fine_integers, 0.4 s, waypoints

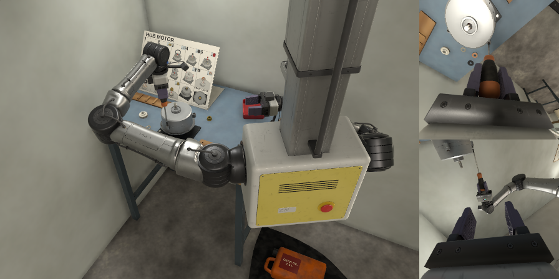R 452 63 1008, -3 100 0, -100 -3 0, 56. L 498 402 1073, 0 0 -100, -100 -9 0, 29. Base. Camera -668 272 1922, 72 -3 -69, -8 -100 -4
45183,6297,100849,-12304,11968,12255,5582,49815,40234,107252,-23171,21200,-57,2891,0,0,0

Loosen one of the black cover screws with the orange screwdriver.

45177,6275,100807,-12293,11969,12261,5582,49520,40346,107235,-10317,29692,-56,2296,-7,0,-2
